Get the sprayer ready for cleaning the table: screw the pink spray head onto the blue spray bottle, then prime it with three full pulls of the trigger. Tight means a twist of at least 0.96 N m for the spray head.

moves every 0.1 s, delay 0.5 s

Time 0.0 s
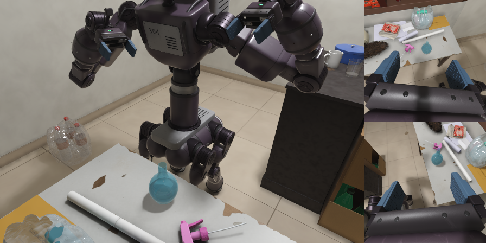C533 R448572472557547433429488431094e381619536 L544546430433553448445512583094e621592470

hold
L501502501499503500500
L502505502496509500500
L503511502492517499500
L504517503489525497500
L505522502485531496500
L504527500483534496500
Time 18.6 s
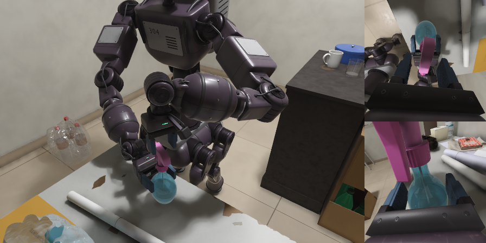C533 R486648392563505423422500437076e424611499 L487615394500600500412500453052e566592420

hold
L499502501e501498499
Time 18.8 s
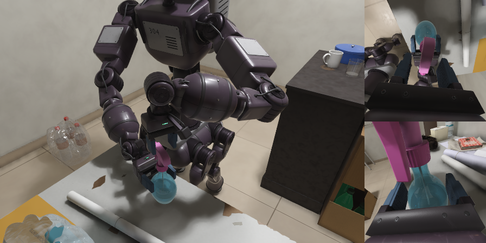C533 R486648392563505423422500437076e424611499 L487615394500600500412500453052e566592420

L498505501e502495498
L498509501500499500500e504492498
L498513501e505490498
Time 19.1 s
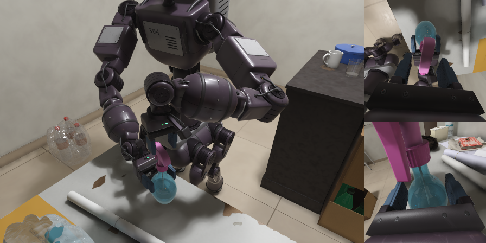C533 R486648392563505423422500437075e424611499 L487615394500600500412500453052e566592420

L499515500e505491499
L500515500500499500487e503496500
L500511500
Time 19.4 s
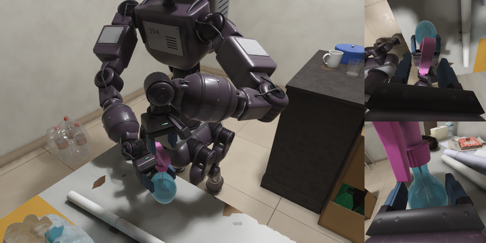C533 R486648392563505423422500437075e424611499 L486615394500600500412500453052e567591420

L500506500
L500502500
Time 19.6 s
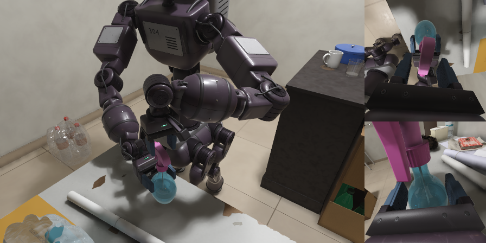C533 R486648392563505423422500437075e424611499 L486617394500600500412500453052e567590420

hold
L500500500500501500478
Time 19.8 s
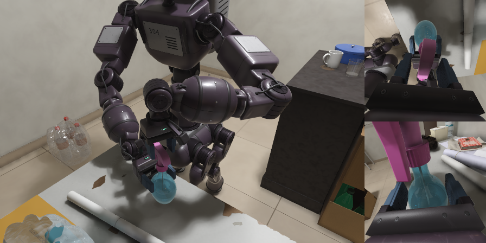C533 R486648392563505423422500437075e424611499 L486621394500600500412500452052e568588419

hold
hold
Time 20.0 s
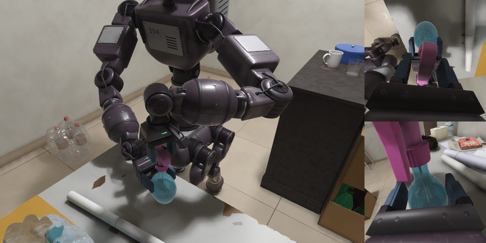C533 R486648392563505423422500437075e424611499 L486623394500600500412500452052e568588419

hold
L500500501500500500490
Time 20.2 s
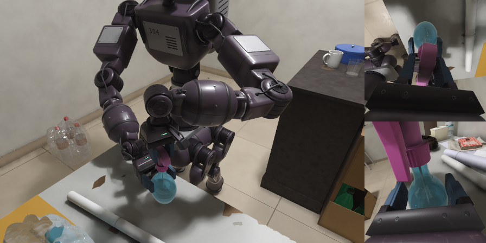C533 R486648392563505423422500437075e424611499 L486623394500600500412500452039e568589420

L500500501500500500490
L500500500500500500490
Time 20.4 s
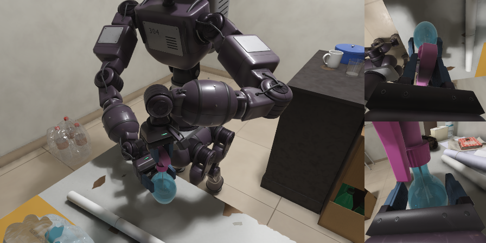C533 R486648392563505423422500437075e424611499 L486623394500600500412500452025e568589420

hold
hold
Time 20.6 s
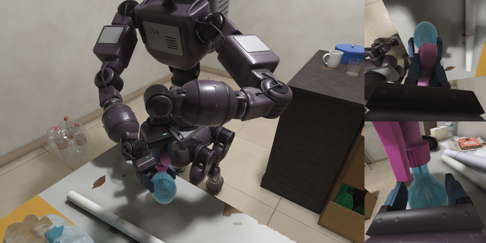C533 R486648392563505423422500437075e424611499 L486623394500600500412500453022e568589420

L500500500500508500500
L500500500500518500500
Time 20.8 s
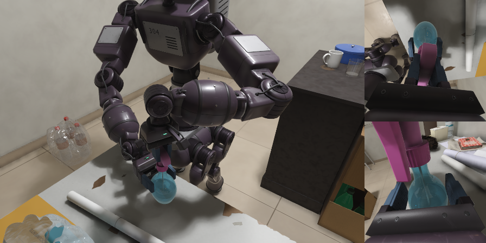C533 R486648392563505423422500437075e424611499 L486623394500600500412500452022e568589420

L500501500500532500500
L500501500500543500500
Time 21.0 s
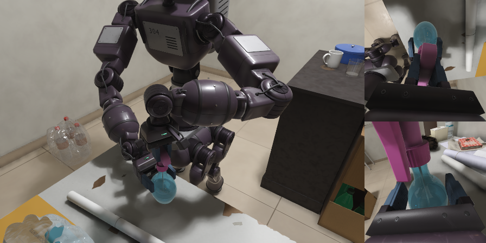C533 R486648392563505423422500437075e424611499 L486623394500600500412500452022e568589420

L500501500500549500500
L500501500500551499500
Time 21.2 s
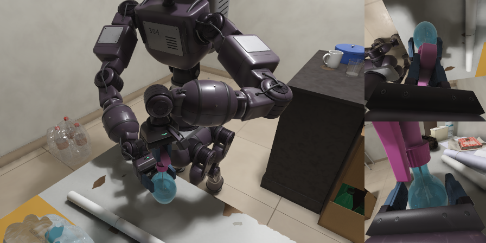C533 R486648392563505423422500437075e424611499 L486623394500600500411500454022e568588420

L500501500500552499500
L500501500500553499500
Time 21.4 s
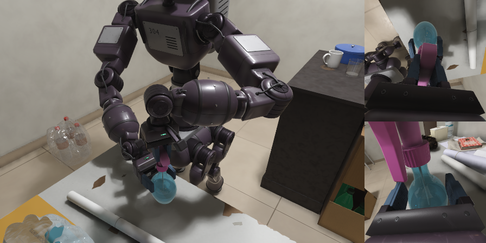C533 R486648392563505422422500437075e424611500 L486623394500600500405500470022e569587419

L500501500500553499500
L500501500500552499500
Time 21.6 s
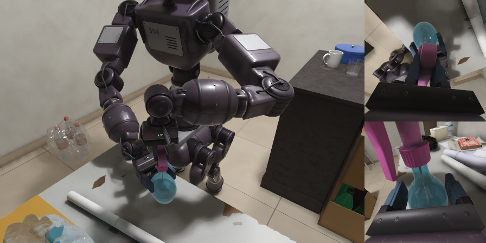C533 R486648392563505422422500437075e424611500 L486623394500600500400500495022e569586419

L501501500500552499500
L501501500500553499500
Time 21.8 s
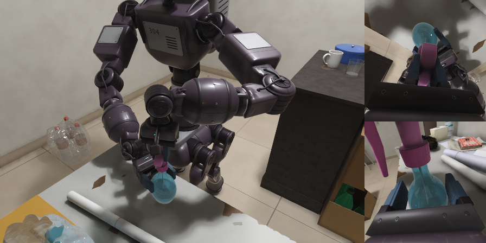C533 R486648392563505422422501437075e424611500 L486623394500600500406500533022e569584418

L500502500500553499500
L500502500500552499500
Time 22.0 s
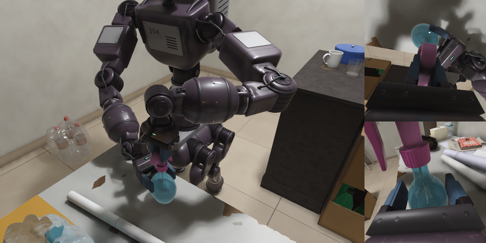C533 R486648392563505422422501437075e424611500 L486623394500600500426500567022e570582418

L500502500500552499500
L500502500500551499500
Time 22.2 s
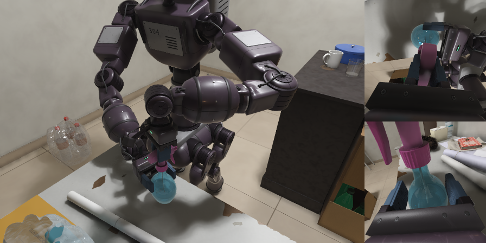C533 R486648392563505422422501437075e424611500 L486623394500600500466500594022e570579417

R500500499500500500500 L500502500500544499500
L501502500500534499522
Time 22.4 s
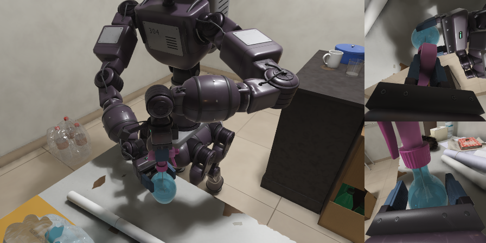C533 R486648392563505422422500437075e424611500 L486623394499600500505500600022e570578417

L501502500500520499500
L500501500500509499538
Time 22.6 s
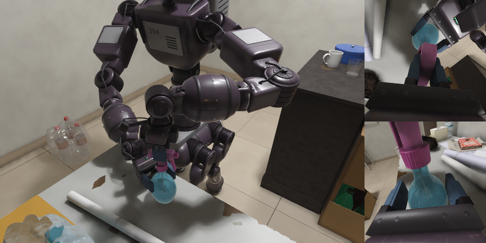C533 R486648392563505422422500437075e424611500 L486624394499600500534500594022e570577417

L500499500
L500493499499499500500
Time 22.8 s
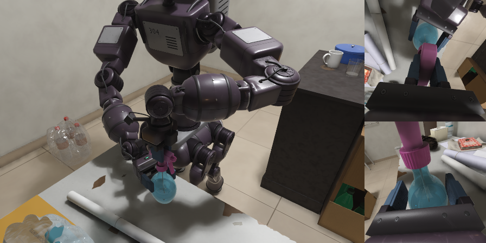C533 R486648392563505422422500437075e424611500 L486624394500600500567500575022e570576417

R500500500 L500487500500493500500
L500483500500486500500
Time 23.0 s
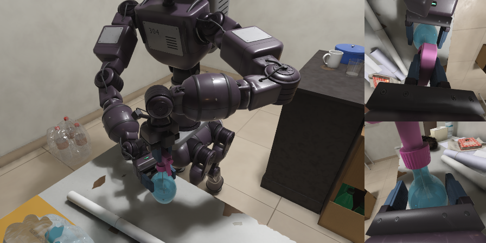C533 R486648392563505422422500437075e424611500 L486624394500600500586500551022e570575417

L500485500500472500500
L500489500500460500500
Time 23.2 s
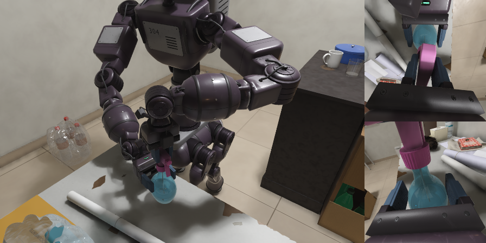C533 R486648392563505422422500437075e424611499 L486624395500600500588500547043e570575416

L500494500500453500500
L500497500500451501500
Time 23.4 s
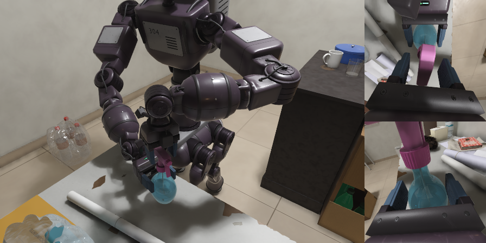C533 R486648391563505422422500437075e424611499 L486622394500600500587500549060e570574416

L500499500500450501500
L500500500500449500500e499509501
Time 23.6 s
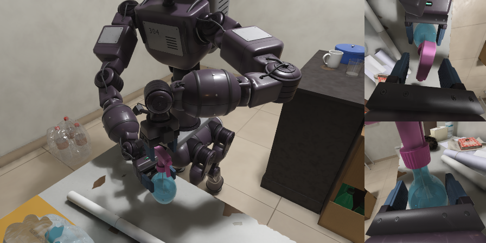C533 R486648391563505422422500437075e424611500 L486618394500600500579500561060e570573416

L500501500500449500500
L500501500500449500500
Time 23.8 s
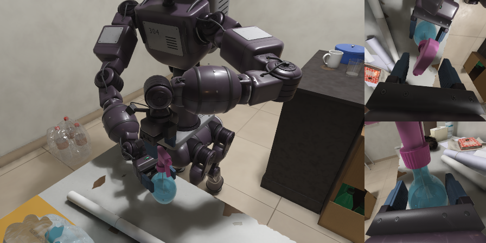C533 R486648391563505422422500437075e424611499 L486616394500600500555500583060e570573416

L500500500500449500500
L500500500500449500500
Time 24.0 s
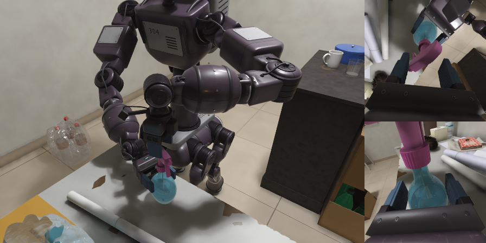C533 R486648391563505422422500437075e424611500 L486616394500600500530500596060e570573416

L500500500500449500500
L500500500500449501500
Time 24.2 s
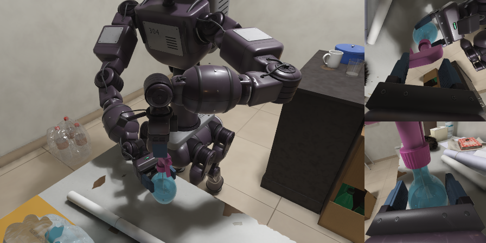C533 R486648391563505422422500437075e424611500 L486616394500600500492500600060e570575416

L499501500499450501500
L500502500500450500493
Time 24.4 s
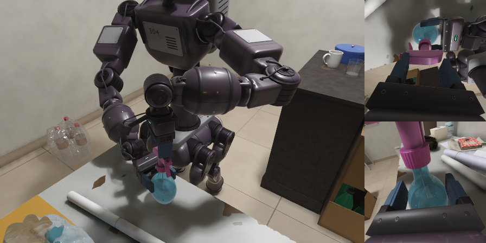C533 R486648391563505422422500437075e424611499 L486616394500600500455500589060e570576417

L500504500500454500500
L500508500500460500492
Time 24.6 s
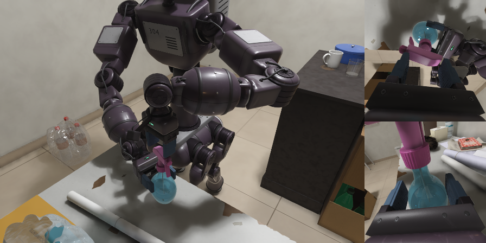C533 R486648391563505422422500437075e424611499 L486616394500600500418500558060e570578417

L500513501500473500500
L500516500500485500492
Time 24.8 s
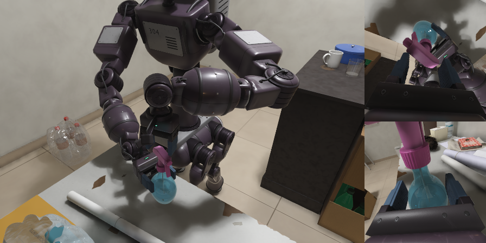C533 R486648391563505422422500437075e424611499 L486616394500600500405500532060e570579417

L500514500
L500510500500499500475
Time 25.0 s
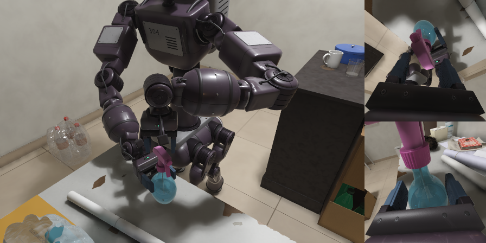C533 R486648391563505422422500437075e424611500 L486616394500600500400500495060e569580417

L500505500
L500502500
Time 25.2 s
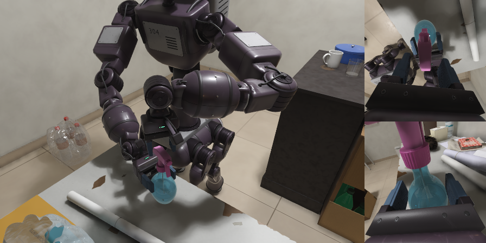C533 R486648391563505422422500437075e424611500 L486618394500600500408500460052e569583418

hold
L500501500500500500490
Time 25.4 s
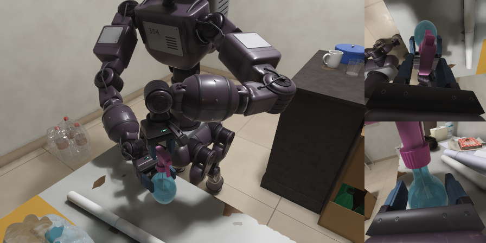C533 R486648391563505422422500437075e424611499 L486621394500600500412500453044e569584418

L500501500500500500490
L500501500500500500490
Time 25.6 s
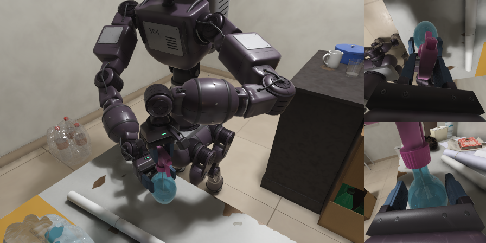C533 R486648391563505422422500437075e424611500 L486624394500600500412500452024e569585419

hold
hold
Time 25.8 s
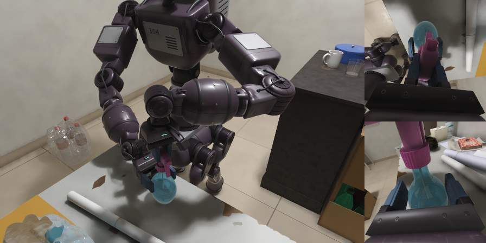C533 R486648391563505422422500437075e424611499 L486624394500600500412500452023e569585419

R500500500500500500490 L500501500500508500500
L500501500500519500500
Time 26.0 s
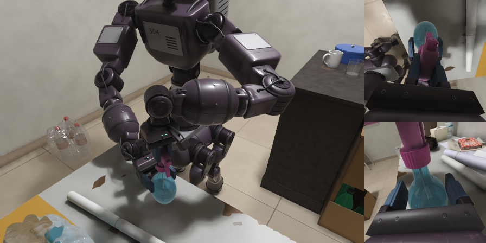C533 R486648391563505422422500437075e424611499 L486624394500600500412500452022e569585419

L500501500500533500500
L500501500500544500500
R500501500 L500501500500551500500
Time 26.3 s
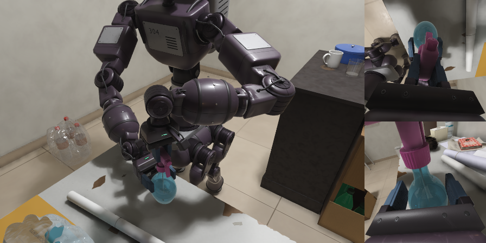C533 R486648391563505422422500437075e424611499 L486624394500600500412500452022e569585419

L500501500500553500500
L500501500500553500500
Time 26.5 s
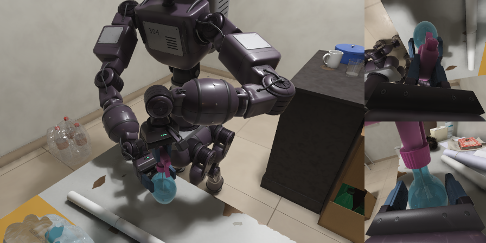C533 R486648391563505422422500437075e424611500 L486624394500600500409500460022e569585419

L500501500500553500500
L500502500500553499500
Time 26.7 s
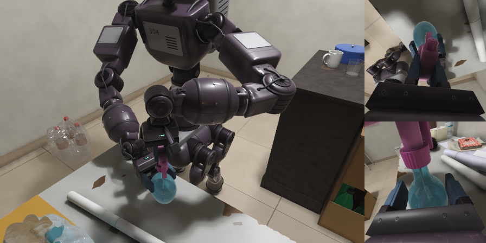C533 R486648391563505422422500437074e424611500 L486624394500600500400500495022e570583418

L500502500500553499500
L500502500500553500500
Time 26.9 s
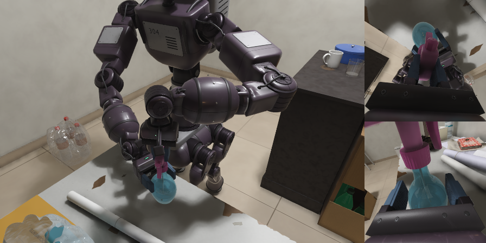C533 R486648391563505422422500437074e424611500 L486624394500600500403500525022e570582418

L500502500500553500500
L500503500500552499500
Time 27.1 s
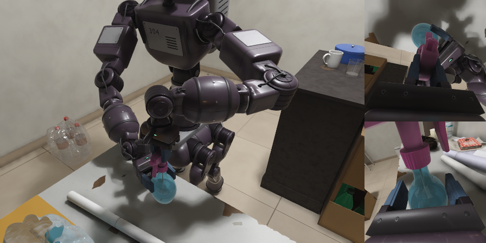C533 R486648391563505422422500437074e424611500 L486624394500600500427500568022e570579417

L499503500500550499500
L500504500501545499500
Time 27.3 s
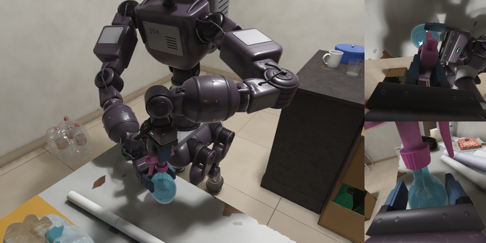C533 R486648392563505422422500437074e424611500 L486624394500600500450500587022e570579417

L500504500501539500500
L500504500500533500500
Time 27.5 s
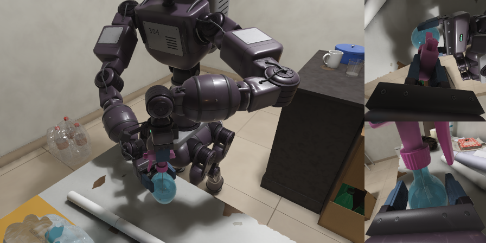C533 R486648392563505422422500437074e424611500 L486624394500600500498500600022e571577417

L500504501500528499500
L500505501500521499500
